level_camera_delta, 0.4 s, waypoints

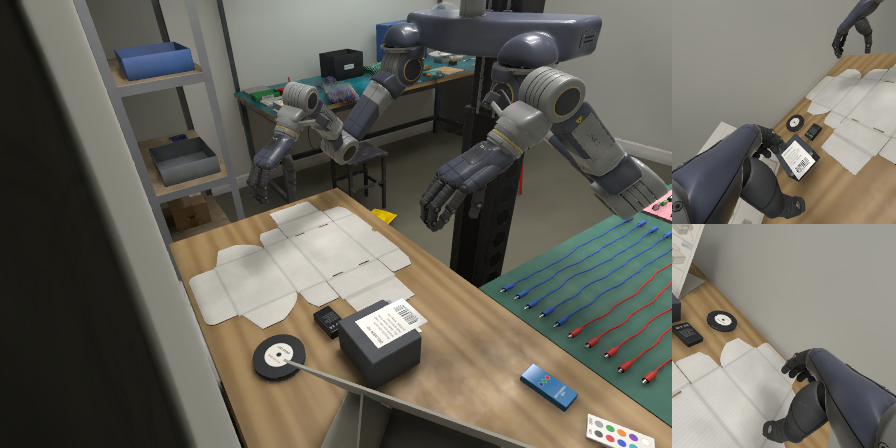R -174 442 848, -2 100 -10, -68 -9 -73, 73, tips 15 3 124, 21 90 126, 4 91 125, -12 92 122, -28 93 108. L 176 372 591, -9 100 4, 97 8 24, 72, tips 15 -3 124, 21 -90 126, 4 -91 125, -12 -91 122, -28 -93 108. Base. Camera 637, -4 54 84, 100 7 0

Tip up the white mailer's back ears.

R480534535489467504468t500516500i500485500m500485500r500483500l500484502 L436552519501533512469t500486500i500515500m500515500r500517500l500516502 B500500500
